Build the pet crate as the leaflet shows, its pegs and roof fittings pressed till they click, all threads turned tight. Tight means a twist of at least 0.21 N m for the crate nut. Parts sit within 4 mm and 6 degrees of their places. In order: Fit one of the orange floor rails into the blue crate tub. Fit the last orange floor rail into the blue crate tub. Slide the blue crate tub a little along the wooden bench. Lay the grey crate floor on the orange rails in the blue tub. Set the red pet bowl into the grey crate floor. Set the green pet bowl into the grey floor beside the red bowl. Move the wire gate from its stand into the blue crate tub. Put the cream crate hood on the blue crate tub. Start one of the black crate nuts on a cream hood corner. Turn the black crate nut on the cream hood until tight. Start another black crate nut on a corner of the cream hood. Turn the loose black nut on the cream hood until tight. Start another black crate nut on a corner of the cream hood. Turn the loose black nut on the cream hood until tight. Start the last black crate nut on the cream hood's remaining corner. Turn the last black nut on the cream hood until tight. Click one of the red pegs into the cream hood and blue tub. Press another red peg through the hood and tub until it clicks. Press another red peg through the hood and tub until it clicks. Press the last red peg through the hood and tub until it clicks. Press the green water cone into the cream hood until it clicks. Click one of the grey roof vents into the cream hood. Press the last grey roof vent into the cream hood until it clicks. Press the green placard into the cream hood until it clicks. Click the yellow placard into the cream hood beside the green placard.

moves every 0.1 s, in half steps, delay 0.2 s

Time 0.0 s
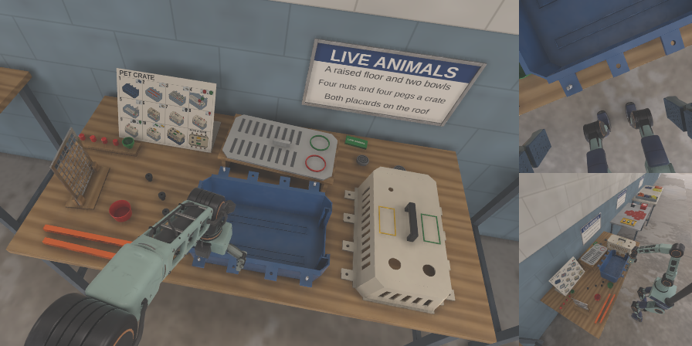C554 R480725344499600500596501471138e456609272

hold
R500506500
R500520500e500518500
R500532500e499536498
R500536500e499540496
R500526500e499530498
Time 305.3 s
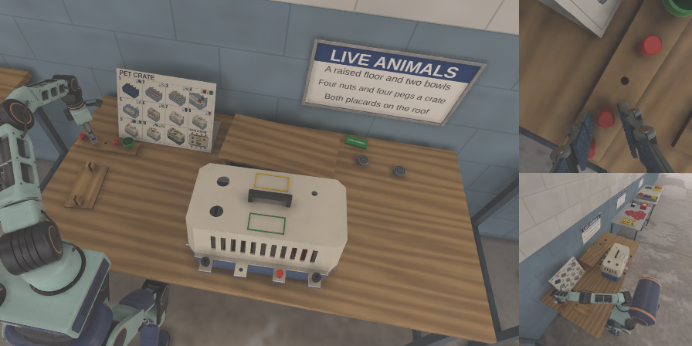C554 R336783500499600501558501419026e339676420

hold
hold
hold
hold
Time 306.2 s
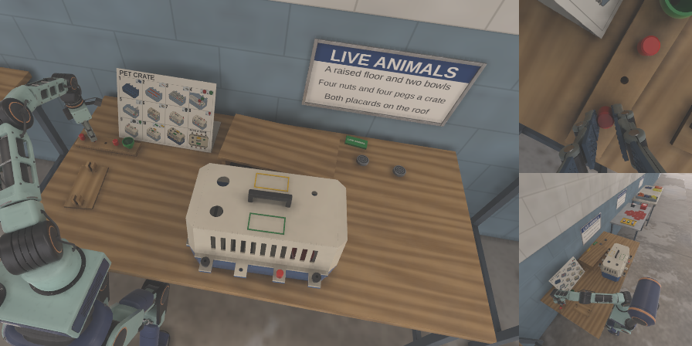C554 R336778500499600501558501418020e339673419

R548428462498522500500
R560434450498524500500
R567438445500526498500
R570444442498526498500
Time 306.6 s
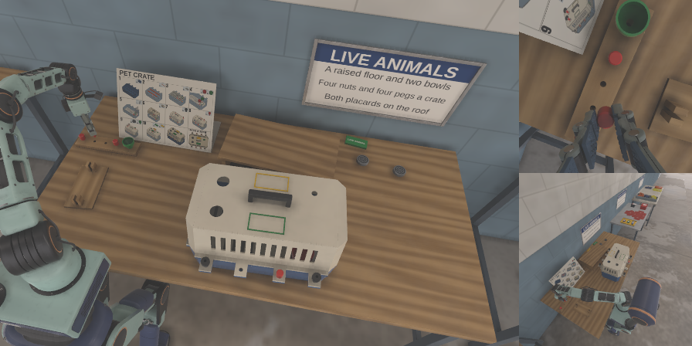C554 R346763493499600501544501410020e342657412

R572450441498526498500
R574452439498526500500
R574452439498526500500e518452458
R576454441498526498500
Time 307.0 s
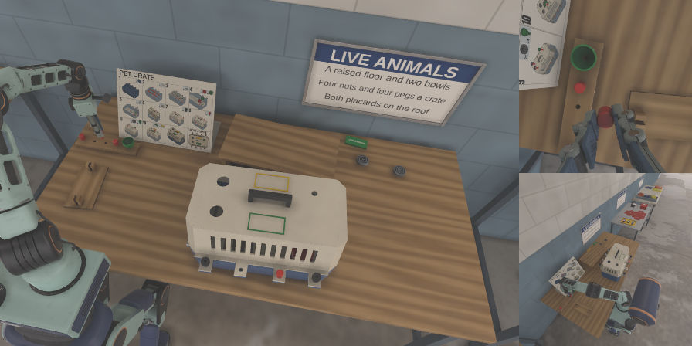C554 R362751479499600501525502403020e346642401

R576456441498526498500
R578458438498526498500
R578458440498526498500
R576458441498526498500
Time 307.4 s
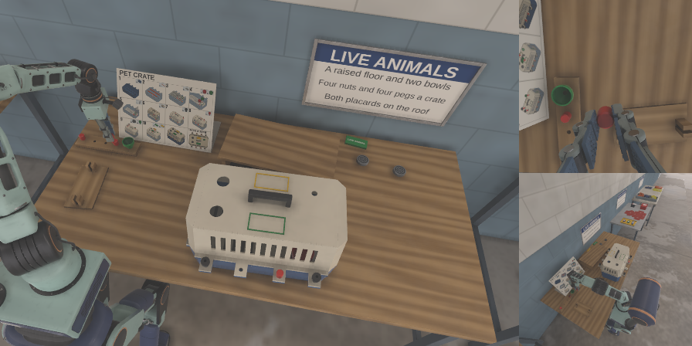C554 R379741466499600501505501400020e351632391

R576460439498526500500
R578462438498526500500
R578462438498526498500
R578462438500526498500
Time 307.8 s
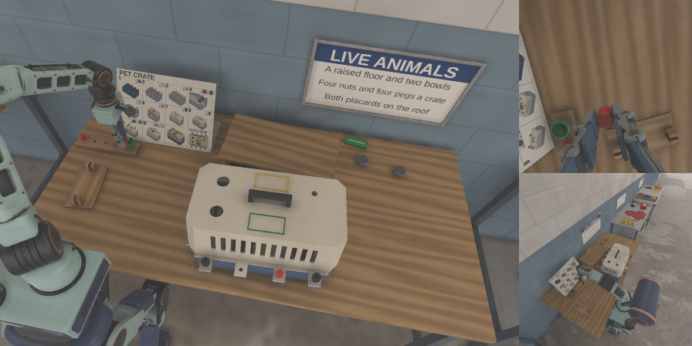C554 R396732452499600501485501401020e358625382

R579462436500526498500
R579464434498526500500
R575466437498526500500e521486472
R577466434498526498500e519488472
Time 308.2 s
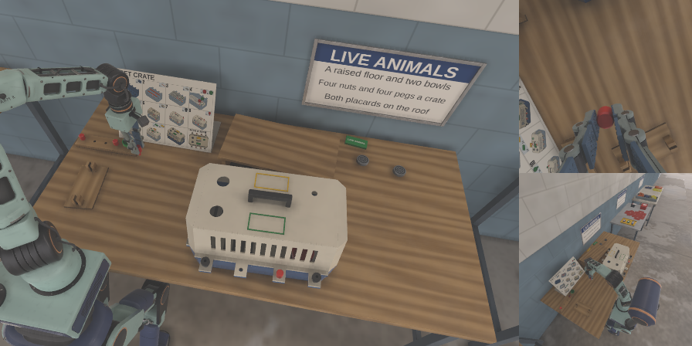C554 R413724438499600501466501406020e365620373

R575468433498526498500e521490472
R575468433500526500500e521492474
R574470431500526500500
R572470427498526498500
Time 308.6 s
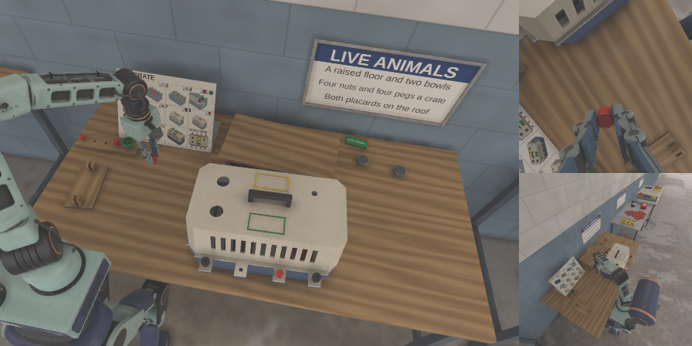C554 R430717423499600501448500415020e370617366

R569472426498526498500
R569474422500526498500
R564478421500526500500
R562478417498524500500
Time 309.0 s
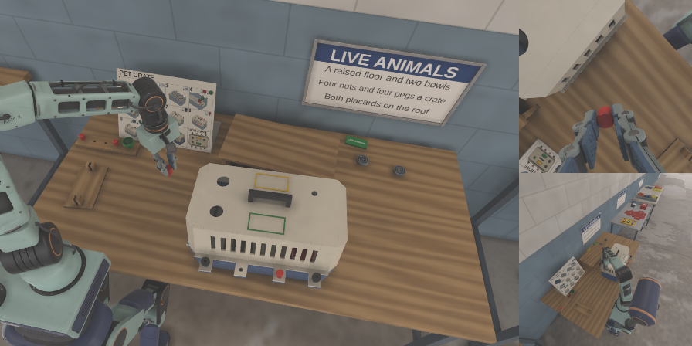C554 R446710407500600501432501427020e374616361

R561482415498524498500
R559486413498520498500
R558492411498512500500
R556498412
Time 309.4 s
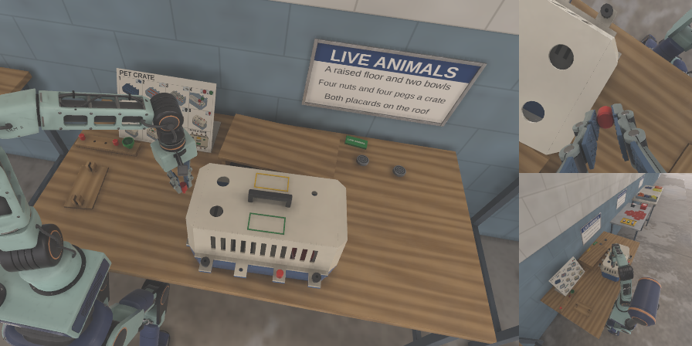C554 R459706388500600501420500440020e378616360

R556506412
R557516414
R558530422
R562544429
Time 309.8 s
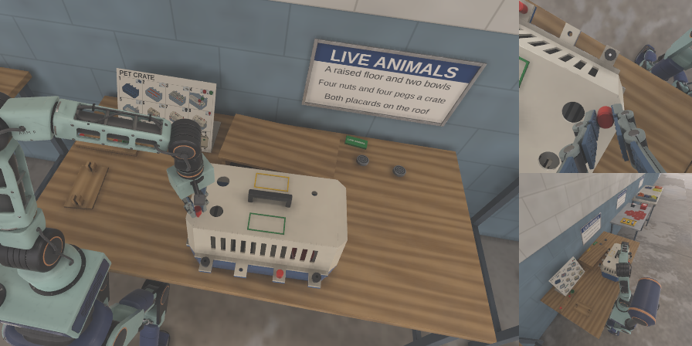C554 R472707368499600501419500442020e386619366

R562558441
R562570452
R560578464
R560582472
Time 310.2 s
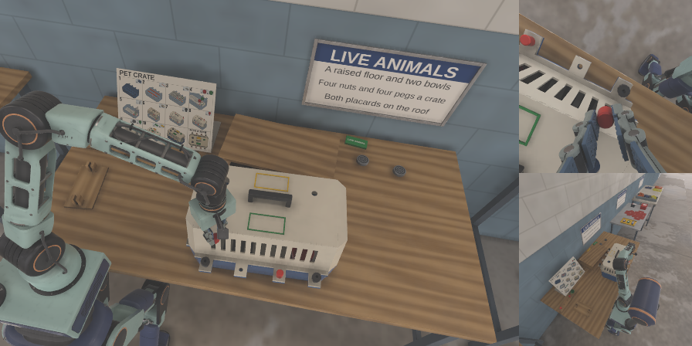C554 R485720355499600500419499442020e403626373

R554580482
R546574487
R535556491
R522534496
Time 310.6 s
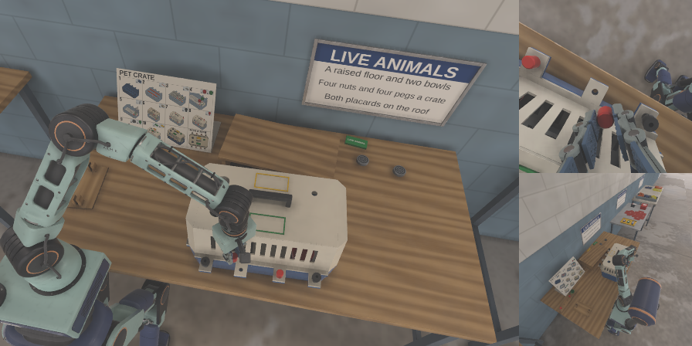C554 R497737350499600500419499442020e420636376

R508514500
hold
hold
R500514502502500500500e505508507
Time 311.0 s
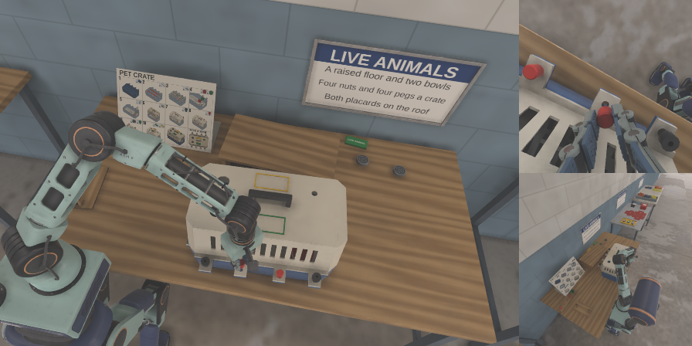C554 R500742349500600500419500442020e423639376

R501530504
R500532502
R498528500
R498526500
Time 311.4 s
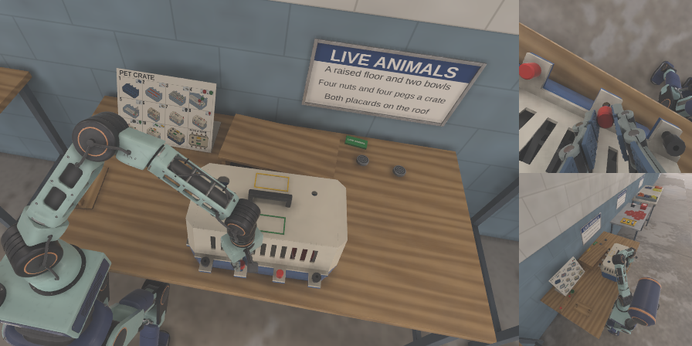C554 R500747350500600501419500442020e425641378

R500526502
R498528502
R498528502
R498524502
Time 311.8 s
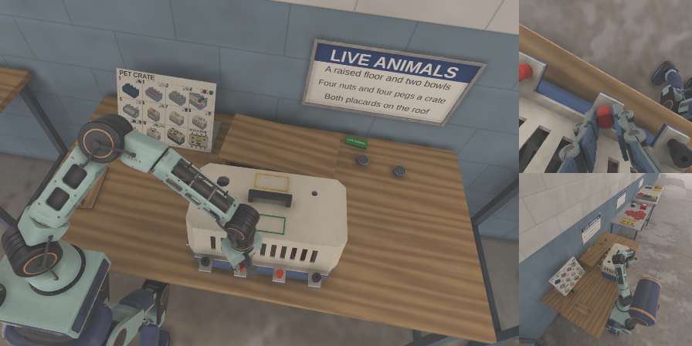C554 R500752350500600501419501442020e427643378

hold
hold
R498506502
R500498502
R500496502500500500500
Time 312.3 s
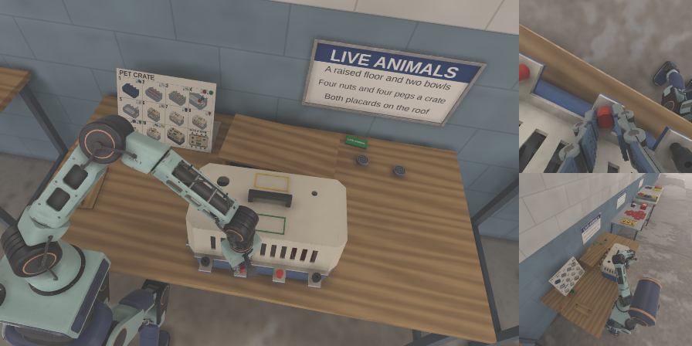C554 R500753350501600501419501442020e427643378

hold
hold
R500496502500500500513
hold
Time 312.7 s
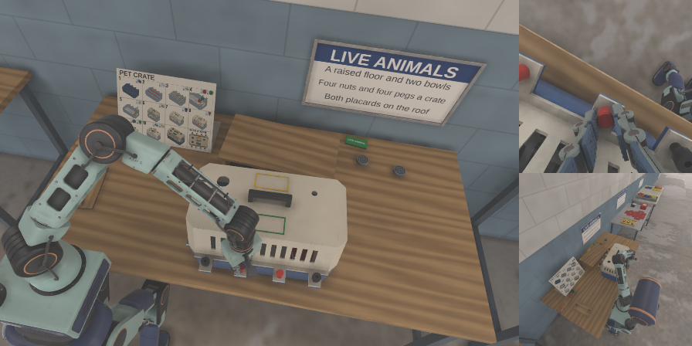C554 R500753350501600501419501442020e427643378

hold
hold
hold
hold
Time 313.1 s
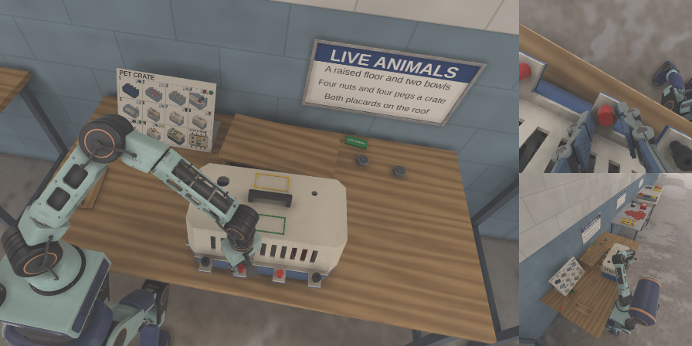C554 R500752350501600501419501442033e427643378

R500476500
R500448500
R496420499
R490402500
R479396506
